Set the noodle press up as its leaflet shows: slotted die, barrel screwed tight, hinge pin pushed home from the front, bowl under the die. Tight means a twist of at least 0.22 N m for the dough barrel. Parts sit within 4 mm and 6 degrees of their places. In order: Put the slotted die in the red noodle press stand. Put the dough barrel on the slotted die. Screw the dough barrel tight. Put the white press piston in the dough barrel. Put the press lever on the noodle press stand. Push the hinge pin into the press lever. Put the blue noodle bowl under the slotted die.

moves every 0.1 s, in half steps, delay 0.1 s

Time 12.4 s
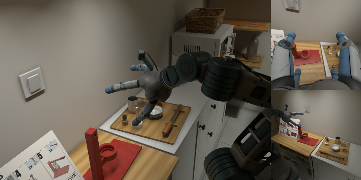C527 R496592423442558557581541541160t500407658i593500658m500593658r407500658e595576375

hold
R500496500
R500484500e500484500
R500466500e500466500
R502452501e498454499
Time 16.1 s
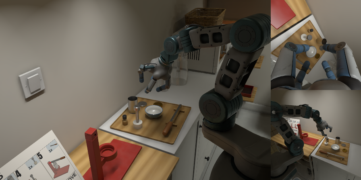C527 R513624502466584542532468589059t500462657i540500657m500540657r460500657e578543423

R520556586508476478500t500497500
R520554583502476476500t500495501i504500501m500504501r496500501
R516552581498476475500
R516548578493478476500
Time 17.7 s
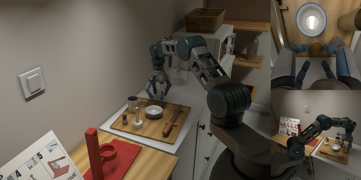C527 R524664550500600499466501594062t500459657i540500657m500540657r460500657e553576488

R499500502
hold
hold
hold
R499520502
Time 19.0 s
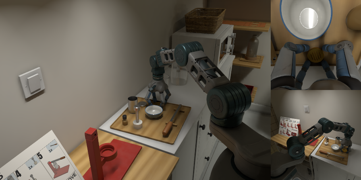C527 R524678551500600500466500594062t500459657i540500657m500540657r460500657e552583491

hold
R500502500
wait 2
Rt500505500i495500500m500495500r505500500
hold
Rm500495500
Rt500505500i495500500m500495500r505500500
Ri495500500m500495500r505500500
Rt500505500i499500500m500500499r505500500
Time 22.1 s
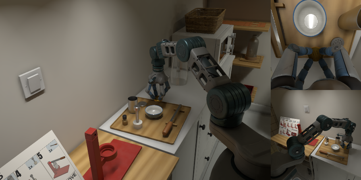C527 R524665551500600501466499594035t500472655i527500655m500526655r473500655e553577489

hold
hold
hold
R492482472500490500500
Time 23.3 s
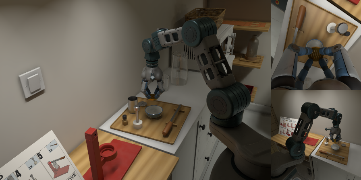C527 R513644516499600501427499569035t500472655i527500655m500526655r473500655e555552463

R459460402498462499500
R458462403498464499500
R452466404498464499500
R449470404498464499500
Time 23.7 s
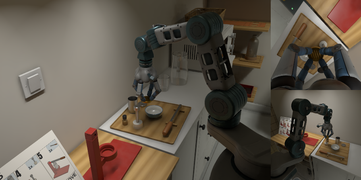C527 R504636496500600501412499547035t500472655i527500655m500526655r473500655e555547450

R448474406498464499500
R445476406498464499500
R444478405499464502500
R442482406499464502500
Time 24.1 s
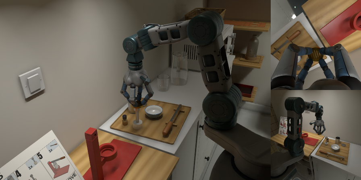C527 R493631475500600500402500522035t500472655i527500655m500526655r473500655e553545441

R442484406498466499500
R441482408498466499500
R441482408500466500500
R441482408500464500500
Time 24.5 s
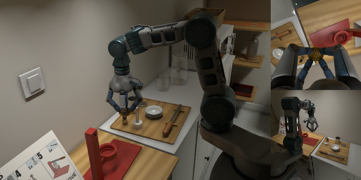C527 R480628455500600500400500496029t500475654i523500653m500522653r477500654e547545434

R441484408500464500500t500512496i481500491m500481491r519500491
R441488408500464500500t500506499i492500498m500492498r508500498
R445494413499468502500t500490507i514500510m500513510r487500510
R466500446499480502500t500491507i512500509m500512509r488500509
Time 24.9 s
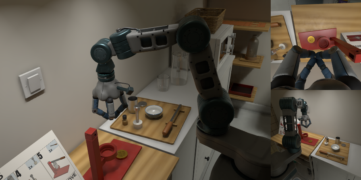C527 R470625438500600500404500474006t500486651i510500648m500511649r490500649e541546429

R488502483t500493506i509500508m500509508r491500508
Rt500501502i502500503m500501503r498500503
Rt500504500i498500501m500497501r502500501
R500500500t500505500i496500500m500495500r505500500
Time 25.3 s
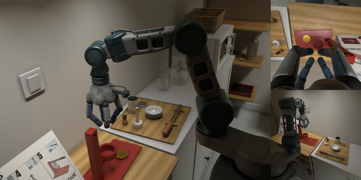C527 R467625434500600500405500468022t500479657i520500657m500520658r480500657e537547427

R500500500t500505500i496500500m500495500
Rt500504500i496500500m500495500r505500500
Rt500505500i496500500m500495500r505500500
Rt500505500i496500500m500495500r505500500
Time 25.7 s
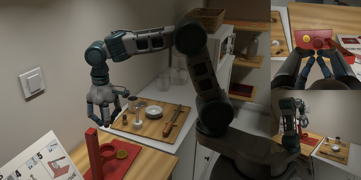C527 R467625434500600500405500468011t500484657i516500657m500514658r485500657e538547427

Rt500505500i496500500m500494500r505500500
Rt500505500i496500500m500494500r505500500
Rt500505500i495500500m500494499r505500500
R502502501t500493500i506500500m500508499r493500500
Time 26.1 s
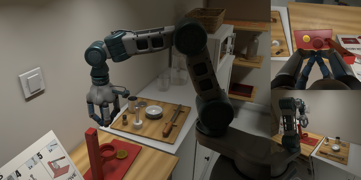C527 R467625434500600500405500468004t500488658i513500658m500511659r488500658e538547427

R507516511500502500500t500481499i518500499m500520498r481500498
R512530520500506500500t500471499i529500499m500530498r470500498
R517542527500508500500t500476499i526500499m500527499r473500499
R520550529500510500500t500484500i517500500
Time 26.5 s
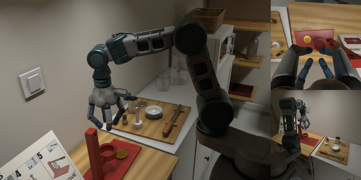C527 R469631437500600500404500472053t500463658i536500658m500536658r464500657e538547428

R523554532500510500500m500508500
R522554533500510500500
R523554532500508500500
R524556527500508500500
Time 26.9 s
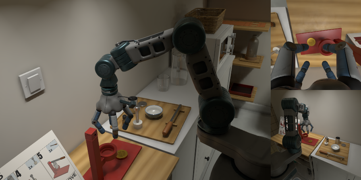C527 R473641443500600500403500478068t500457658i543500658m500543657r456500657e538547431

R521558522500508500500
R514562514500506500500
R509562508502504501500
R505558504
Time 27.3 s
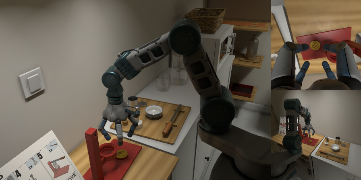C527 R477654447500600500402500482068t500456658i543500658m500543657r456500657e536549434

R502546501
R500532500
R501516498
R501504498500500500500
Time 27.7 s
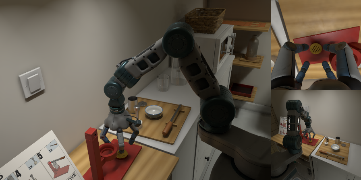C527 R477663448500600500401500483068t500456658i543500658m500543657r456500657e532552435

hold
hold
R499522502
R499544502
R499554502
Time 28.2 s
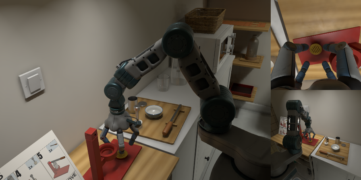C527 R477665447500600500401500483068t500456658i543500658m500543657r456500657e530552435

R500548500
R502538501
R500528500
R500514500
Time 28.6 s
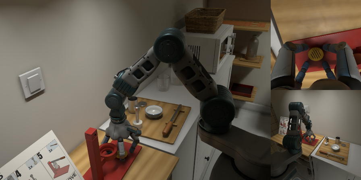C527 R477676448500600500401500483068t500456658i543500658m500543657r456500657e524557437

hold
R500504500
hold
Rt500505500i495500500m500495500r505500500
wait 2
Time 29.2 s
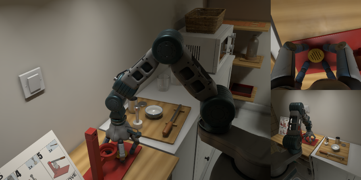C527 R477676448500600500401500483068t500457658i543500657m500543657r457500657e524557437

Rt500506500i495500500m500495500r505500500
Ri495500500m500494500r505500500
Rt500507499i495500500
Rt500507499i495500500m500494500r505500500
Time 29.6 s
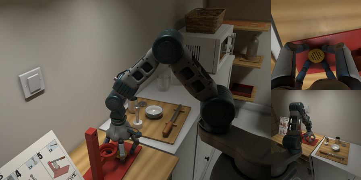C527 R477676448501600500401501483062t500458658i536500658m500539658r464500657e524557437

Rt500507499i499500500m500494499r505500500
Rt500505500m500494500r499500500
Rt500499500r499500500
Rt500501499i498500499m500499499r502500499
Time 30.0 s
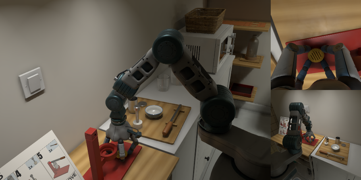C527 R477676448500600500401500483052t500465658i536500658m500535658r465500658e524557437

Rt500508497i487500496m500488496r514500496
Rt500516494i477500491m500478491r524500491
Rt500521492i469500486m500471486r531500486
Rm500472487
Rt500519493i471500487
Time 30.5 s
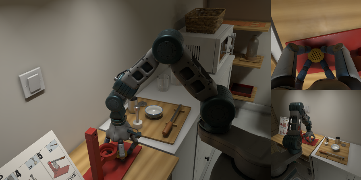C527 R477676448500600500401500483047t500466656i534500657m500533657r467500657e524557437

Rt500518493
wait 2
R500502500
R500500500
R500498500
R500496500t500516494i474499489m500475489r526499488
R502502501t500510496i482500492m500483492r518500492
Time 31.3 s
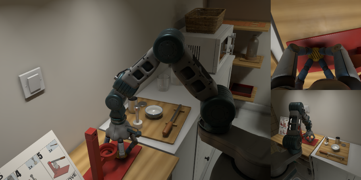C527 R477675448500600500401500483035t500472655i527500655m500526655r474500655e524557437

R503500500t500511496i481500491m500482492r519500491
R503496500t500512496i480500491m500481491r521500491
R500488500t500513495i479500490m500480490r522500490
R500466500
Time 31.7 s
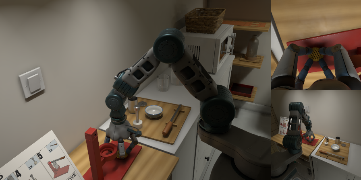C527 R477675448500600500401500483035t500472655i527500655m500526655r474500655e525557437

R500448500
R500442500
R500448500
R500468500
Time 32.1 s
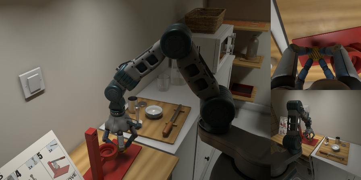C527 R477665448500600500401500483035t500472655i527500655m500526655r474500656e530553436

R500488500
hold
hold
R502466501
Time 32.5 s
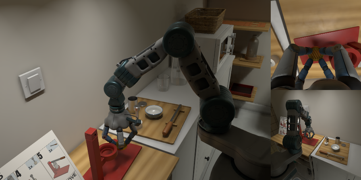C527 R477662448500600500401500483035t500472655i527500655m500526655r474500656e532551435

R502434501500498500500
R495416491500492500500
R483418476500484500500
R464432452500482500500
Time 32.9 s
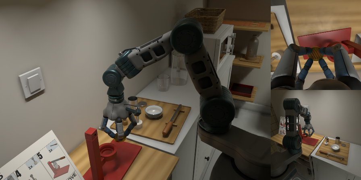C527 R476646446499600500403499477035t500472655i527500655m500526655r474500656e538548432

R452452435498482499500
R449484432500484497500
R456514443500486500500
R475538467
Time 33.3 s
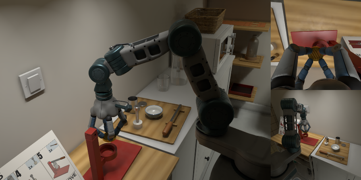C527 R466642433500600500406500466035t500472655i527500655m500526655r474500656e532549426

R492546488
R500532500500500500500
R502512501
hold
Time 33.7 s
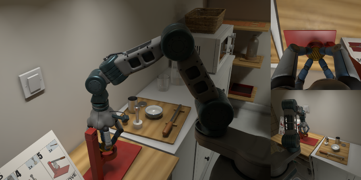C527 R465649431500600500406500465035t500472655i527500655m500526655r474500656e529551426

hold
hold
hold
R500506500
R502516501
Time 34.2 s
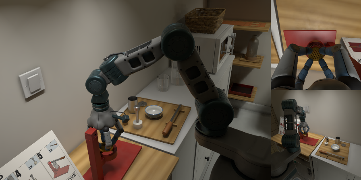C527 R465649431500600500406500465035t500472655i527500655m500526655r474500656e529551426

R502520501
R500518500
R500510500
hold
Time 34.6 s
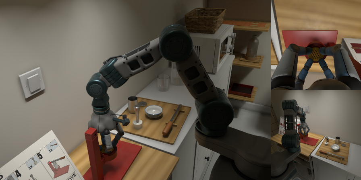C527 R465653431500600500406500465035t500472655i527500655m500526655r474500656e527551426

hold
Ri478500489m500479490r522500489
R500496500t500507497i485500493m500487494r514500493
Rt500496500i500500499m500502500r499500499
R500494500t500489502i511500502m500513502r488500502
